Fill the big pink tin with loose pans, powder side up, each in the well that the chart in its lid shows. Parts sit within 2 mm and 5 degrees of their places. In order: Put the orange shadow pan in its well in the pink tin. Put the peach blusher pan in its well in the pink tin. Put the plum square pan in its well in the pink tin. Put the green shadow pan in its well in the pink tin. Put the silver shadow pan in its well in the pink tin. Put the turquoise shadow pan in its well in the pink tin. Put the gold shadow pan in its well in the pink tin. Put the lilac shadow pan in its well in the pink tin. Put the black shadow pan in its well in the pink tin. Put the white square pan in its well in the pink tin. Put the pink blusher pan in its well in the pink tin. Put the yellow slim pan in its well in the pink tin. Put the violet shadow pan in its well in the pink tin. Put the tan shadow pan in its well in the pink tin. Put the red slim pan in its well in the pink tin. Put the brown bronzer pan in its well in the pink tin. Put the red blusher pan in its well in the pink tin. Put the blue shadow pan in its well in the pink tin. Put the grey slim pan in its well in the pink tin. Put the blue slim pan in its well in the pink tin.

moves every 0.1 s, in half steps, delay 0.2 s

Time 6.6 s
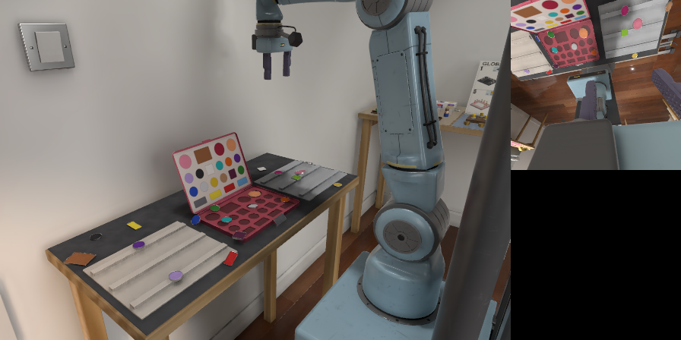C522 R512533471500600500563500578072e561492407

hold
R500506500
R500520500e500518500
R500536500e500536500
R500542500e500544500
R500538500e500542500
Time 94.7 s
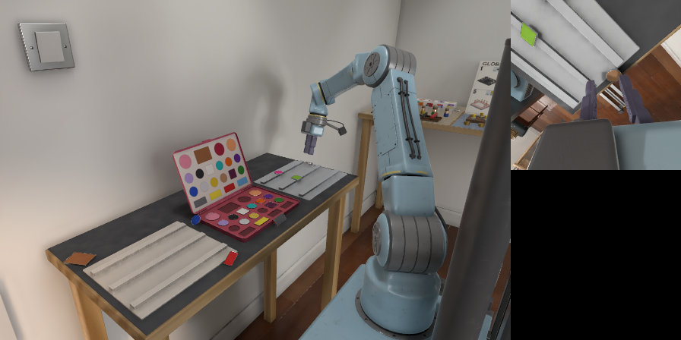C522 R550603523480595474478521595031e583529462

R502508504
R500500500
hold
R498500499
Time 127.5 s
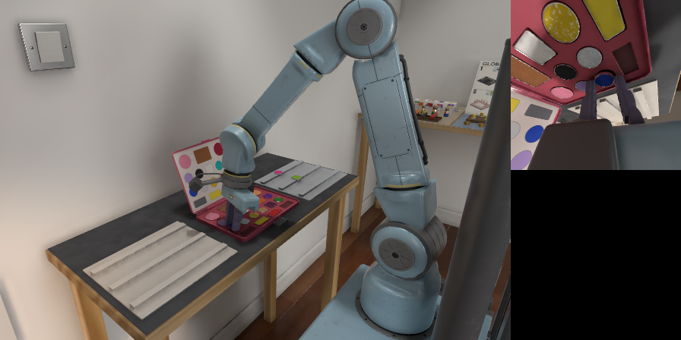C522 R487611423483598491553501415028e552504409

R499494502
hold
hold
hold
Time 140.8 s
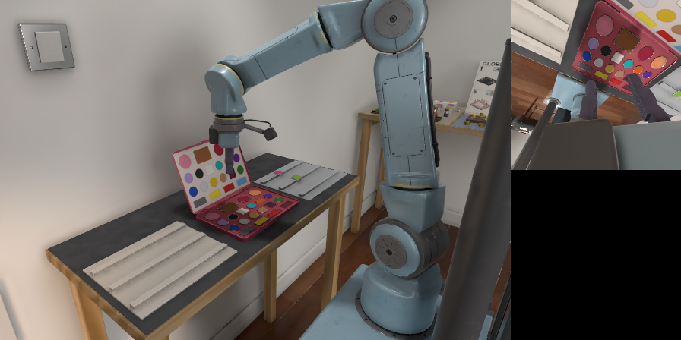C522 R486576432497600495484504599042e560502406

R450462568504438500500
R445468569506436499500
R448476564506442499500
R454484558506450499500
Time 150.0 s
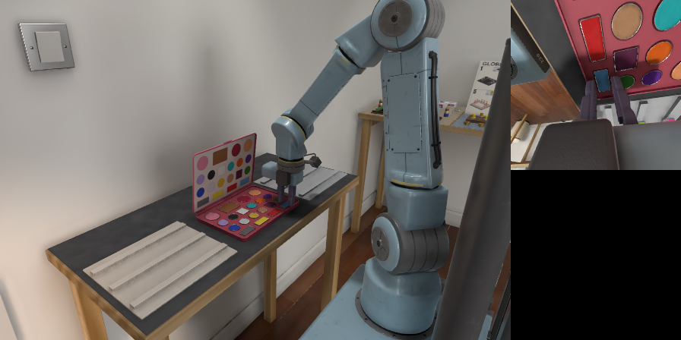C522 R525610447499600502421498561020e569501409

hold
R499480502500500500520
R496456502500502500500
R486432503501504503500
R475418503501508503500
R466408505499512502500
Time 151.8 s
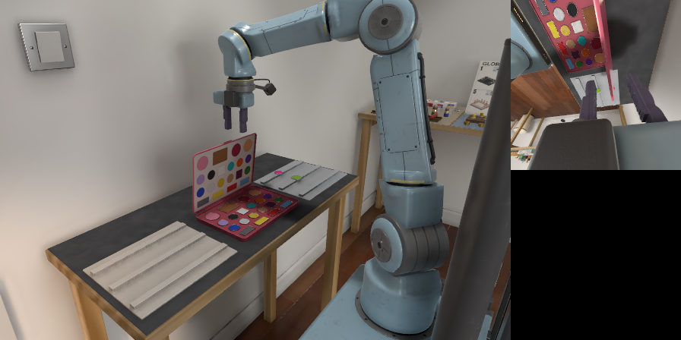C522 R494564457500600499421500562040e564504417

hold
R503520499
R501536498
R490534508
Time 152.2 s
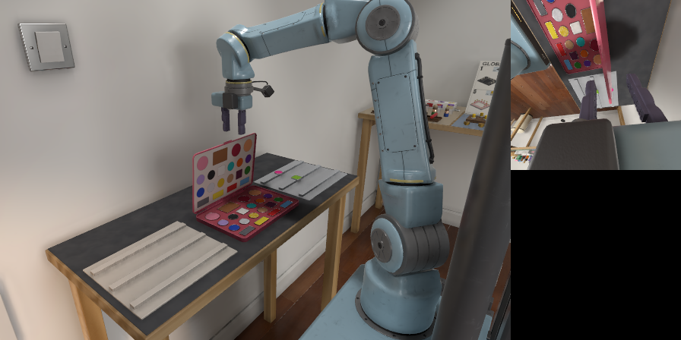C522 R494565457500600500421500562040e564504417

R478522517
R471514524
R465506525
R464504527
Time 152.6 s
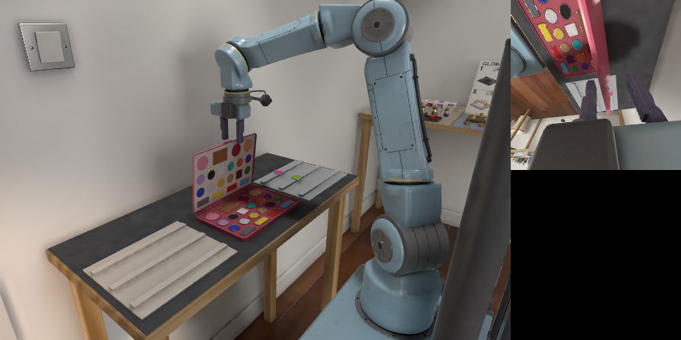C522 R491572459500600499421500562040e561506423

R464504527
R467506526
R468508525
R473510521
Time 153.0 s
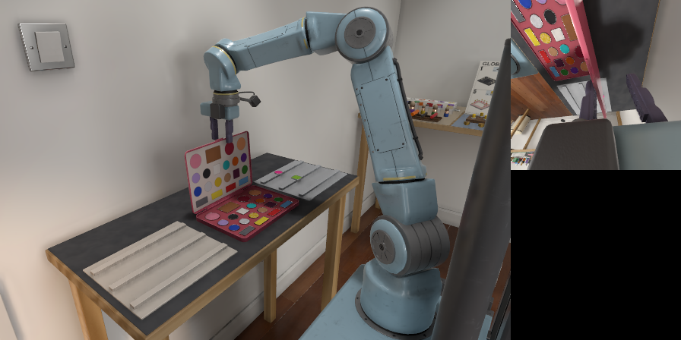C522 R483572465500600500421500562040e555510431

R479510515
R485508512
R490504508
R495502504
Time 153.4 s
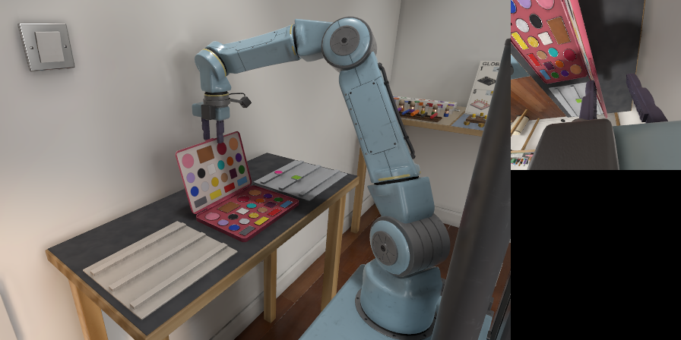C522 R478575469500600500421500562040e551514436

R497500501
hold
R500500500
R502498501
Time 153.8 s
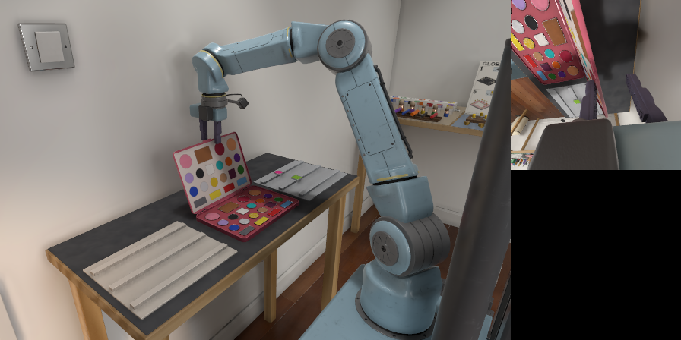C522 R477575470500600500421500562040e550514436

R504486498
R506470494502500501516
R510452492
R516440489
R523440482
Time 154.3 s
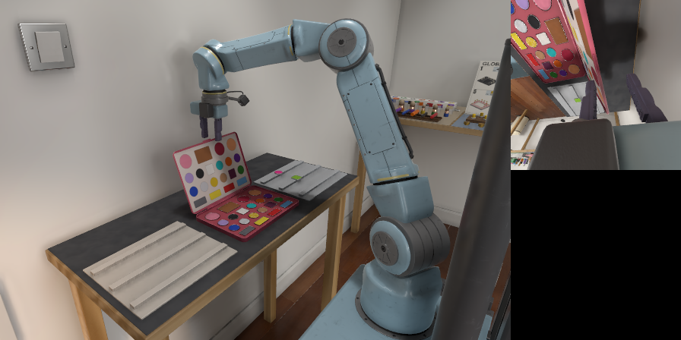C522 R478571470499600500421499562045e551512434

R528446478
R525458478
R518472486
R510486492
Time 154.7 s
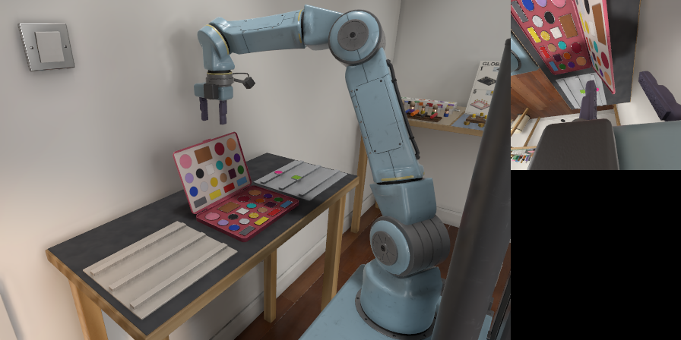C522 R483558466499600501421499562056e556508427

hold
R500500500
hold
hold
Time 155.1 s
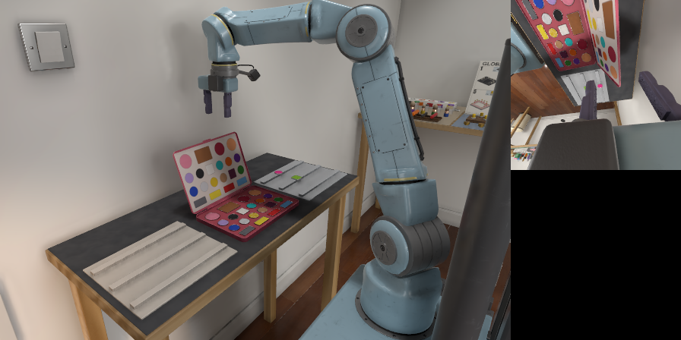C522 R485555464499600500421499562056e557508426

hold
hold
hold
hold
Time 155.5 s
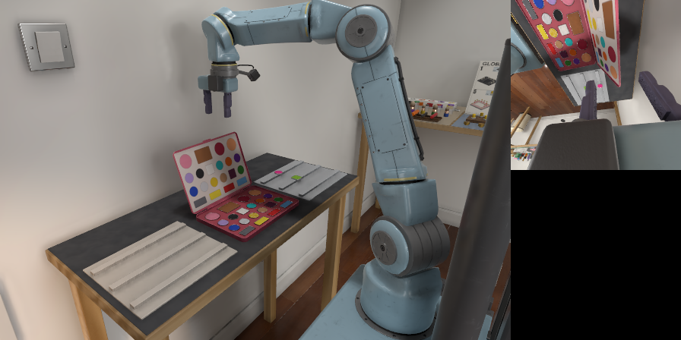C522 R485555464499600500421499562056e557508426

hold
hold
hold
hold
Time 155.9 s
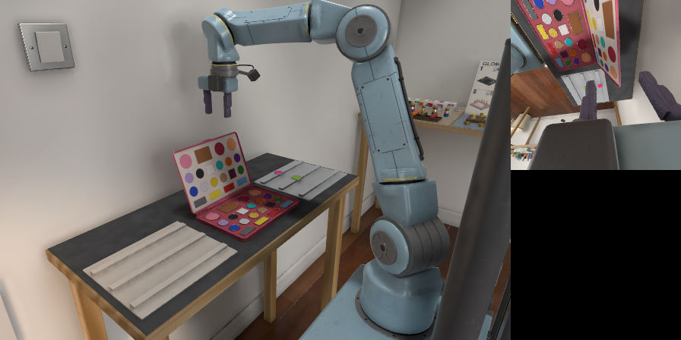C522 R485555464499600500421499562056e557508426

done
